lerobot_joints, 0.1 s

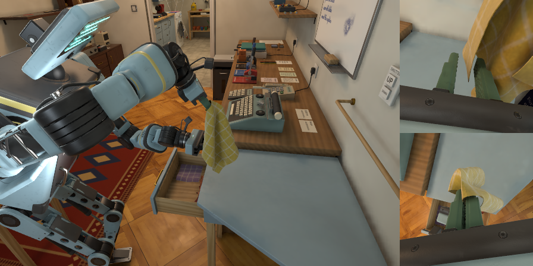R joints 146 25 -99 94 87 -70 63, 603 -60 1122, 55 17 -82, 18 -98 -8, 2. L joints 54 0 -39 98 -25 -42 38, 641 -24 936, 95 -30 -8, -30 -95 0, 24. Torso joints 393. Base. Camera 546 -725 1459, 3 84 -55, 100 -5 -4
{"right_j1.pos": 145.9, "right_j2.pos": 25.3, "right_j3.pos": -98.5, "right_j4.pos": 94.2, "right_j5.pos": 87.2, "right_j6.pos": -70.2, "right_j7.pos": 63.1, "right_grip.pos": 2, "left_j1.pos": 54.1, "left_j2.pos": 0.0, "left_j3.pos": -39.1, "left_j4.pos": 98.0, "left_j5.pos": -24.9, "left_j6.pos": -41.8, "left_j7.pos": 37.6, "left_grip.pos": 22, "t1.pos": 393.3, "forward.pos": 0.0, "left.pos": 0.0, "turn_left.pos": 0.0}

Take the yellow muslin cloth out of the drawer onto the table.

{"right_j1.pos": 145.9, "right_j2.pos": 25.3, "right_j3.pos": -98.5, "right_j4.pos": 94.2, "right_j5.pos": 87.2, "right_j6.pos": -70.2, "right_j7.pos": 63.2, "right_grip.pos": 2, "left_j1.pos": 54.1, "left_j2.pos": -0.2, "left_j3.pos": -39.0, "left_j4.pos": 97.3, "left_j5.pos": -25.2, "left_j6.pos": -41.3, "left_j7.pos": 37.9, "left_grip.pos": 22, "t1.pos": 393.3, "forward.pos": 0.1, "left.pos": 0.0, "turn_left.pos": 0.0}
